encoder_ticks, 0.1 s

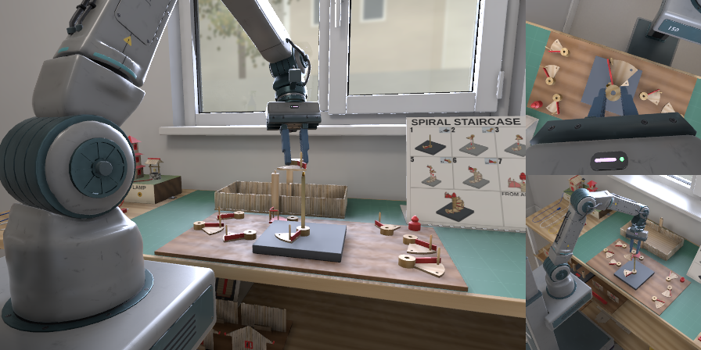R joints 15 23 -4 101 -15 75 -36, 443 -191 185, -39 -16 -91, -40 92 0, 25. Torso joints 410. Base. Camera -253 -332 272, 94 29 -17, 29 -96 -1
2220,2312,2004,3200,1874,2903,1640,25,410,0,0,2048

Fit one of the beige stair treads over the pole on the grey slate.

2236,2312,1997,3207,1868,2890,1621,14,410,0,0,2048
